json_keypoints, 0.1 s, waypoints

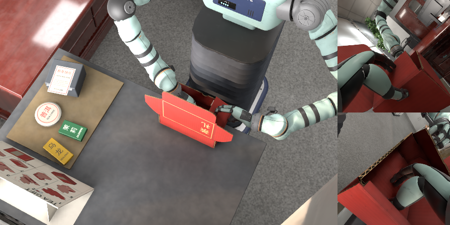R 417 -39 816, 11 0 -99, -1 100 0, 40, tips 13 13 104, 18 65 105, 4 65 105. L 406 111 891, 8 -65 -75, -9 75 -66, 54, tips 12 -6 104, 17 -73 105, 3 -73 105. Base. Camera 1112 246 2420, -37 -19 -91, -45 89 0
{"right": {"points": [404.1, -38.3, 935.1, 417.2, -68.5, 815.8, 416.6, -8.6, 815.6], "thumb": [12.8, 12.8, 104.3], "index": [17.8, 65.3, 105.3], "middle": [3.8, 65.3, 104.9]}, "left": {"points": [396.2, 188.9, 981.4, 402.7, 138.5, 866.5, 409.6, 83.0, 915.1], "thumb": [12.5, -6.1, 103.9], "index": [17.4, -73.1, 104.9], "middle": [3.0, -72.6, 105.0]}, "base": [0.0, 0.0, 0.000]}

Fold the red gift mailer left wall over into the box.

{"right": {"points": [404.4, -38.3, 929.3, 416.8, -70.3, 810.1, 416.0, -7.1, 809.8], "thumb": [12.8, 13.1, 103.8], "index": [18.9, 73.0, 106.1], "middle": [3.8, 65.2, 104.9]}, "left": {"points": [398.7, 179.3, 980.2, 404.5, 137.3, 862.1, 410.4, 78.8, 905.9], "thumb": [12.3, -6.6, 104.0], "index": [17.4, -71.3, 105.1], "middle": [3.1, -72.3, 105.1]}, "base": [0.1, -0.1, 0.000]}
